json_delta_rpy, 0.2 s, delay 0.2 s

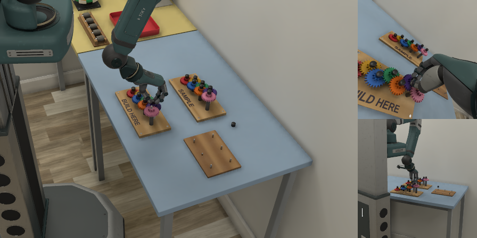R 390 60 92, 5 0 -100, 99 14 5, 5, tips 16 38 122, 24 58 124, 7 59 124. Base. Camera 280 -1133 1096, 12 73 -67, 99 -12 6

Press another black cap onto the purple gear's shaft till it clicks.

{"arm": {"position": {"x": 0.0, "y": -0.3, "z": -1.2}, "grip": 0.00}}
